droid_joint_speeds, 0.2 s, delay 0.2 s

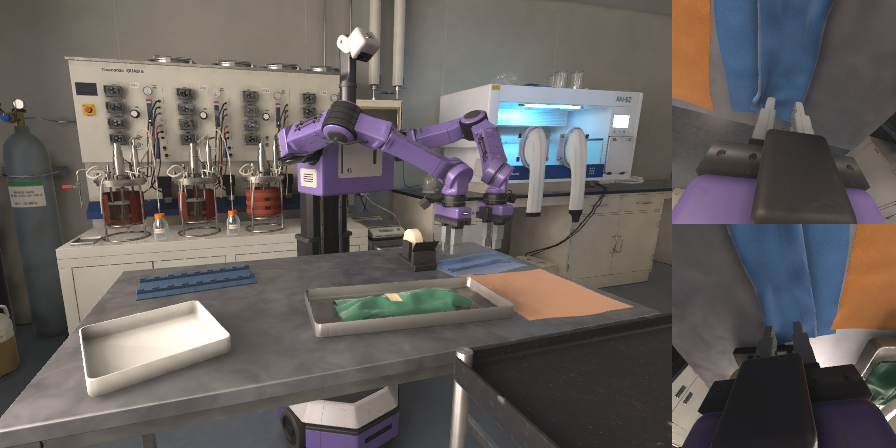R joints 104 5 58 79 -47 -75 9, 513 18 54, 1 0 -100, 97 -24 0, 26. L joints 111 30 48 90 -50 -71 -33, 543 173 51, 1 0 -100, -98 19 -1, 26. Torso joints 776. Base. Camera 1139 -831 330, -80 57 -20, 58 81 0

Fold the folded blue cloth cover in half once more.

[0.00, 0.01, 0.00, 0.02, 0.00, 0.01, -0.03, 0.72, -0.01, 0.01, 0.00, 0.00, -0.01, 0.00, 0.00, 0.73, 0.000, 0.000, 0.000, 0.00]
